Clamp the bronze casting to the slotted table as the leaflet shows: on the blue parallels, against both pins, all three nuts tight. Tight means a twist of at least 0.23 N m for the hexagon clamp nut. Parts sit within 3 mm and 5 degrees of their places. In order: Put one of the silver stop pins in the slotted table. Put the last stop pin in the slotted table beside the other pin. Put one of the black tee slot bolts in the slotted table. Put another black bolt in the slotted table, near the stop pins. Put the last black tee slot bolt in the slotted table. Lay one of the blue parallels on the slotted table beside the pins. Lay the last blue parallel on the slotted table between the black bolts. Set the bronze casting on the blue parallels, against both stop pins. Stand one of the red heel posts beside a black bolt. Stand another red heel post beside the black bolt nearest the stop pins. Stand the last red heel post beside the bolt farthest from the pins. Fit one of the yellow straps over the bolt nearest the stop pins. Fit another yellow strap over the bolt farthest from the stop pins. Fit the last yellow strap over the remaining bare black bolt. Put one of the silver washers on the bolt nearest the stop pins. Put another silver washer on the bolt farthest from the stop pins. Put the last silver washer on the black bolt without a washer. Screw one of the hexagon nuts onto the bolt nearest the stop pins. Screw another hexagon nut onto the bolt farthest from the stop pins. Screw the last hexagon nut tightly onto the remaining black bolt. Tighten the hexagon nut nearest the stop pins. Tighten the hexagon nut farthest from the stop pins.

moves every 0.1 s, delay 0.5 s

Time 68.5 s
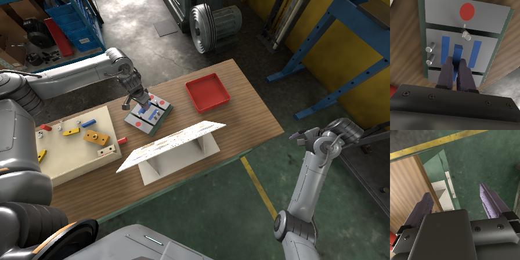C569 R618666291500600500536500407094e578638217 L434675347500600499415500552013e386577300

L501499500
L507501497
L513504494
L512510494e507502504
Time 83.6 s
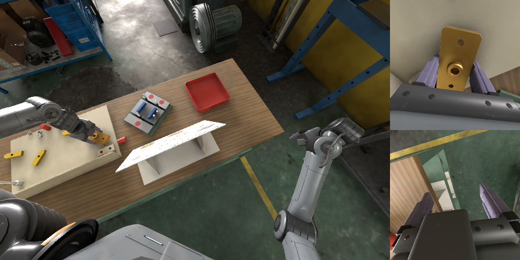C569 R612666289500600500534500406094e571639216 L364689313500600499530501595058e345569261

L542473528501505499500e519497532
L543477529500505499500e524498534
L544486529500506500500e529500537
L546492530501505500500
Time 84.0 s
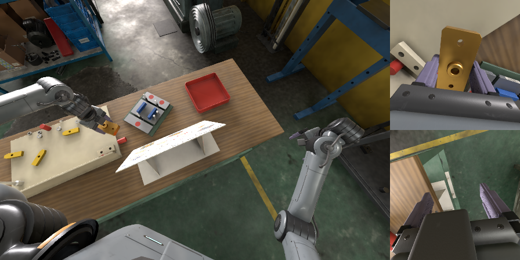C569 R618665291500600500536500407094e578638217 L385677320500600499534501594058e355570267

L546494530501504500500
L540499527500503500500
L530508521500503500500
L518513512
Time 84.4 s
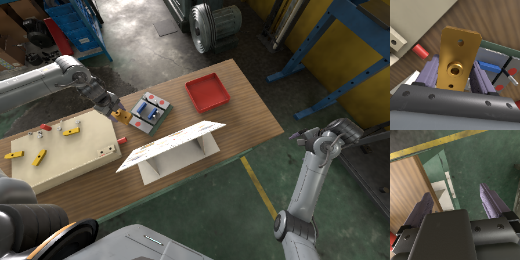C569 R618666291500600500536500407094e578638217 L406666334500600500542500591058e364570281

L506515504
L499511501
L498503501
hold
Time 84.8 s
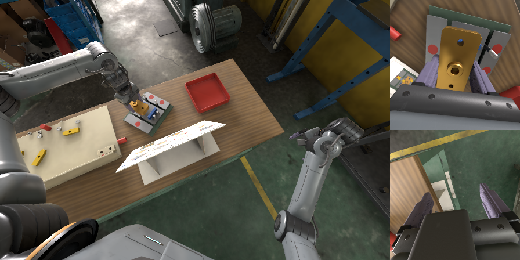C569 R618665291500600500536500407094e578638217 L426666346500600500548500588058e380571296

hold
hold
hold
hold
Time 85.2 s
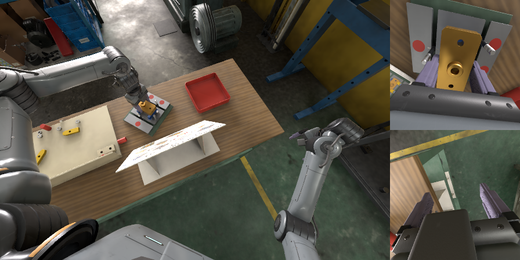C569 R618665291500600500536500407094e578638217 L431674349500600500549500587058e386575300

L499495502
L499495503
hold
hold
hold
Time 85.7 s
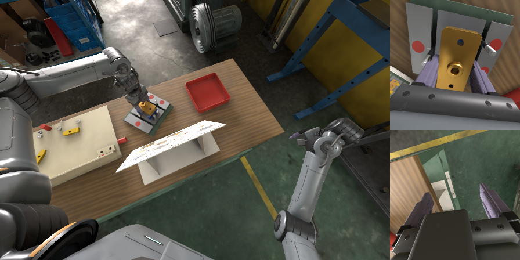C569 R618665291500600500536500407094e578638217 L431674349500600500549500587058e386575300

L500500501
L500505501
L500509500
L500509501
L500505501
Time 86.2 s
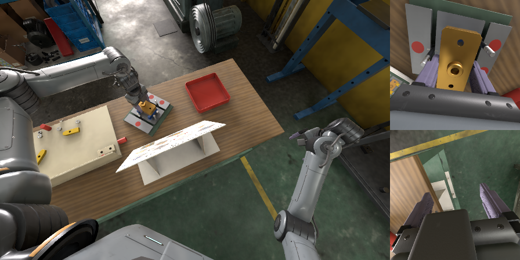C569 R618665291500600500536500407094e578638217 L431674350500600500549500587058e386575300

L501501501
L501498501
L501497500
hold
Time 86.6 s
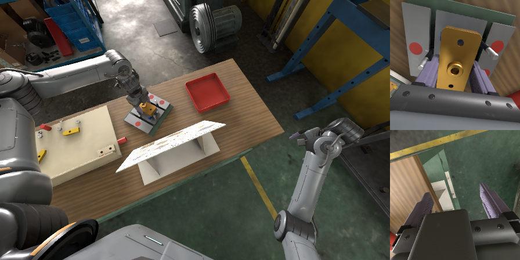C569 R618665291500600500536500407094e578638217 L431677349500600500549500587058e387577300

hold
hold
L500499501500500500510
L500499501500500500506
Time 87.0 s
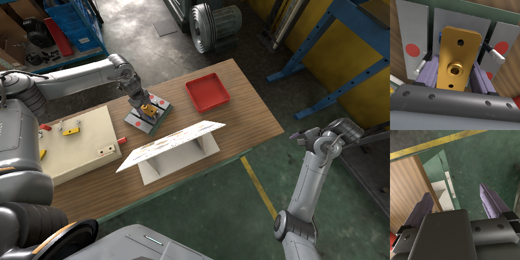C569 R618665291500600500536500407094e578638217 L431681349500600500549500587058e388578301

hold
hold
hold
L499501499
L499497499
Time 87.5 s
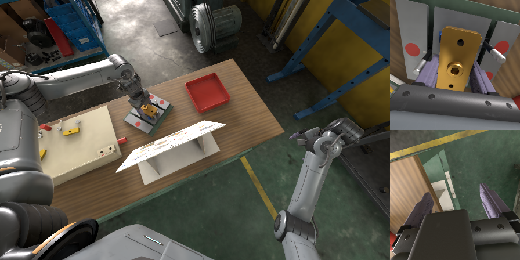C569 R618665291500600500536500407094e578638217 L431681349500600500549500587058e387578301

L499489499
L499479499
L499469498e493484498
L494470491499496503500
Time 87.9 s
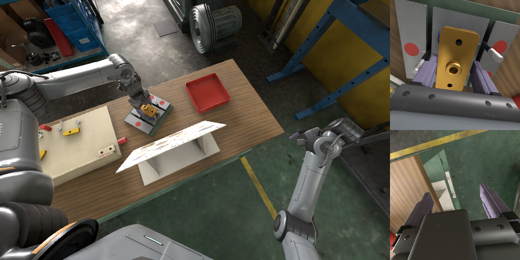C569 R618666291500600500536500407094e578638217 L432680350500600500549500587064e387578300

L485480479497490508500e493486496
L479490469495484513500e500486501
Re500500500 L477494466495481515500e504485503
Re500501501 L477497468496480516500e508487506
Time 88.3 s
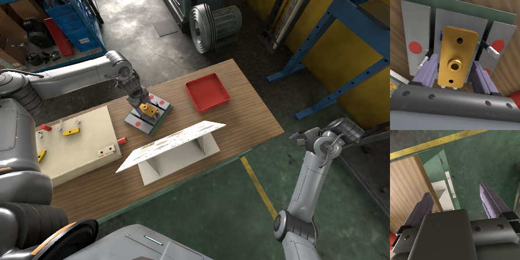C569 R618666291500600500536500407094e578638217 L431677349500600500549500587064e386576300

Re501500500 L478500470497481517500e513488508
L481505472498481518500e519490511
L482511474499481519500e526492515
L481514474500482519500e529499514
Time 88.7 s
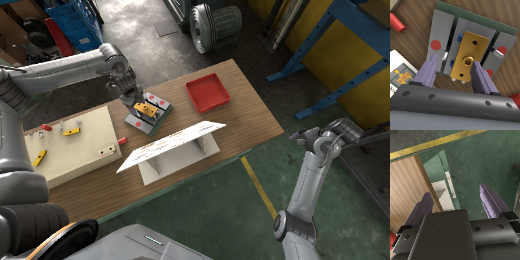C569 R618666291500600500536500407094e578638217 L425666341489599496536508593064e383570299

L481515474502482519500e529502513
L480517473503483520500e529508513
L480518471503484520500e529514511
L482517473503487517500e523517508
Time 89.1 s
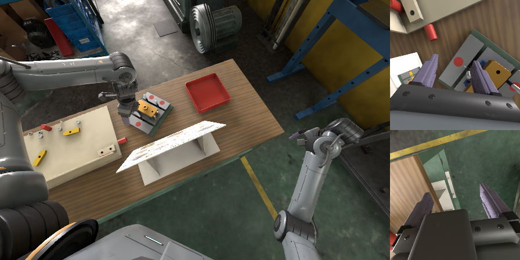C569 R618666291500600500536500407094e578638217 L416666327468594485503517599064e388564302

L487512480503492511500e513513504
L492507489502496506500
L497503496
hold
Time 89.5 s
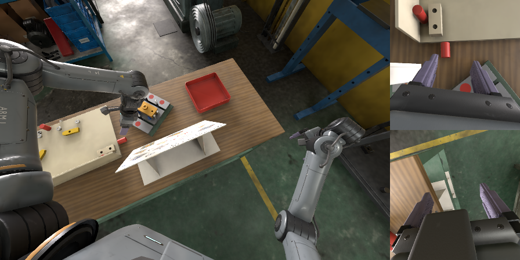C568 R612666290500600500534500406094e571639216 L402673318446581477474510596064e395565310

hold
hold
hold
hold
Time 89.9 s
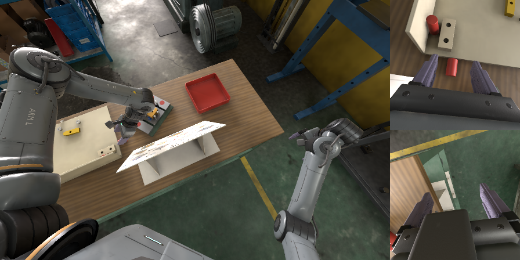C569 R618666291500600500536500407094e578638217 L402679307437572471458500591064e407571310

L501500499
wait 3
L500503500500499500474
L500506500
L500507500
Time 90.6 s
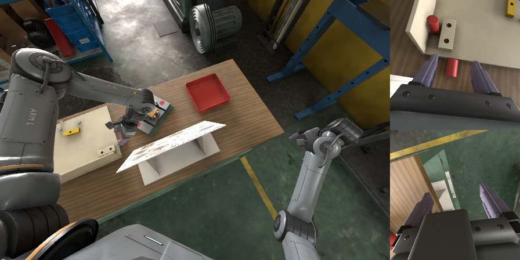C569 R618666291500600500536500407094e578638217 L402679306436571470458500591064e407571310

L499508500
L499509500
L500510500
L501515500
L500520500
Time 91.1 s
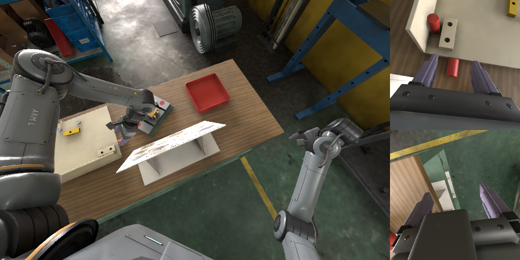C569 R618666291500600500536500407094e578638217 L402680306436571470457500590058e408572310

L500518500
L500511500
L500505500
hold
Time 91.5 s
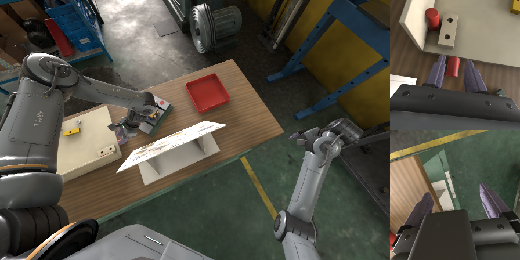C569 R618666291500600500536500407094e578638217 L401684306436571470457500590038e409575310

L500500500
hold
L500500500500500500462
hold
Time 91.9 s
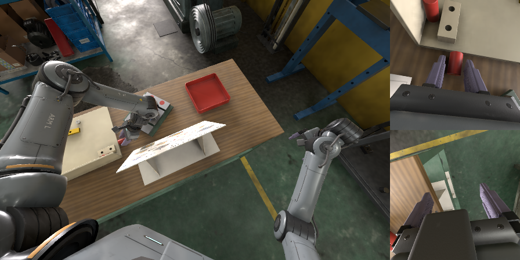C569 R618666291500600500536500407094e578638217 L401692306436571470457500590038e412580310

hold
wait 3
L500498500
L500492500
L500485501500500499500
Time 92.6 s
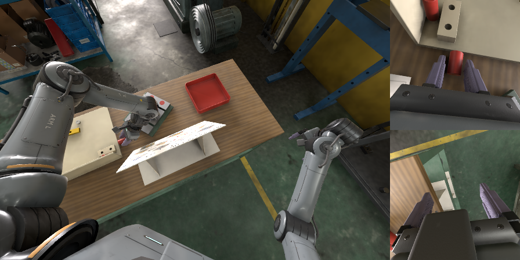C569 R618666291500600500536500407094e578638217 L401692306436571470457500590038e412581310

L502484505502500495500
L505487508504501490500e477477496
L507490510505501486500
L509493511506500482500
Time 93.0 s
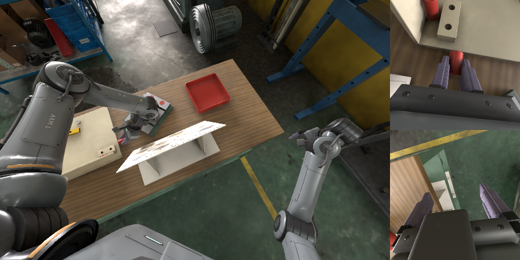C569 R618666291500600500536500407094e578638217 L401692306436571470457500590025e412580310

L509495511507500481500e450491476
L508495510508501481500e447500471
L508495510508501480500e449504466
L509494510508500480500e452507461
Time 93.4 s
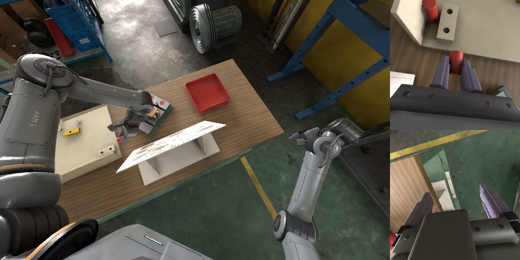C569 R618666291500600500536500407094e578639217 L403686308442577473458500591025e405573309

L508494510508500481500e458507461
L507495510508501481500e465505462
L509494510508501480500e470502464
L509493510508500480500
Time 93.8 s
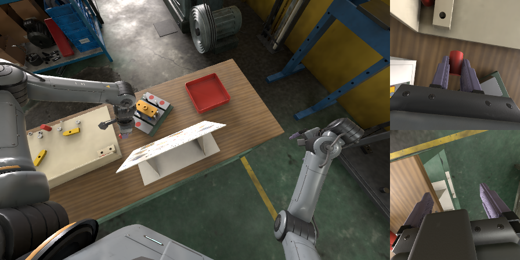C569 R618666291500600500536500407094e578639217 L406683313466592482459502591025e385568300

L509493510508500480500
L508493509509501481500
L508492509509501481500
L509491510508501480500
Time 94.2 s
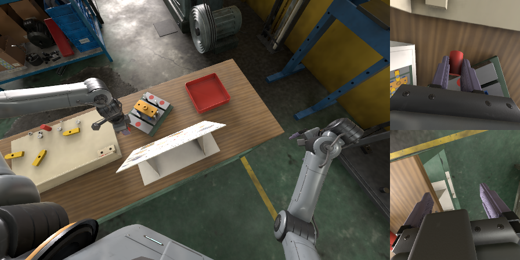C569 R618666291500600500536500407094e578638217 L410681316491599493460503592025e366571283

L509491511508501480500
L509491510509500480500
L509491510508500480500
L508493510508501482500
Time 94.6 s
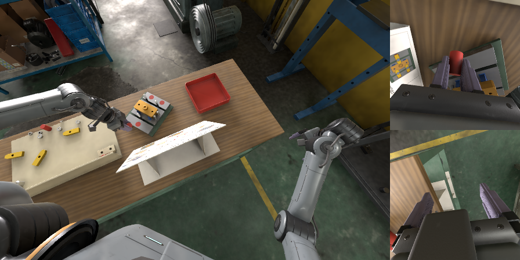C569 R618666291500600500536500407094e578638217 L414678321524597507462502593025e356570268

L505500508506501488500
L504506504502500494500
hold
L501502500
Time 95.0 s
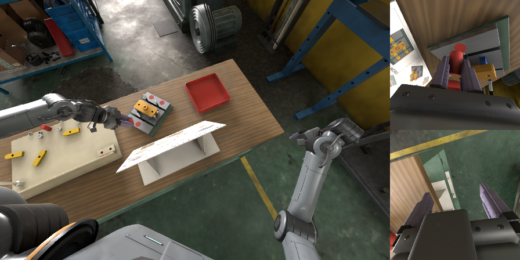C569 R618666291500600500536500407094e578638217 L418673326551584519464501593025e352570259

hold
hold
L500506501
L500513501
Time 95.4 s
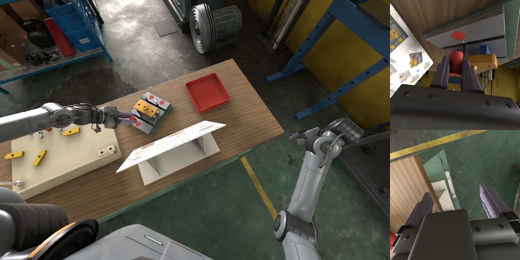C569 R618666291500600500536500407094e578638217 L420673330566571525465500594025e352571260

L501516500
L500517499
L500514499
L500509500501500500500
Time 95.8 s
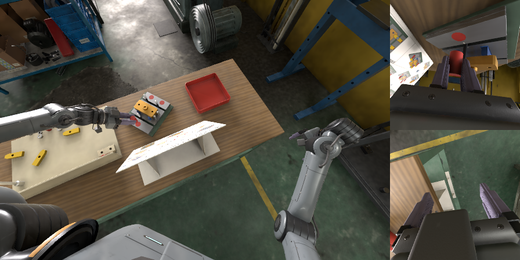C569 R618666291500600500536500407094e578638217 L421674330566571525464500593025e353571260

L500504500
hold
hold
L499501499500500500513
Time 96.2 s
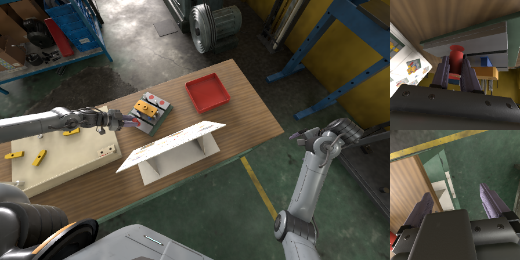C569 R618666291500600500536500407094e578638217 L421681330566571525465500594025e355572265

hold
hold
hold
hold
hold
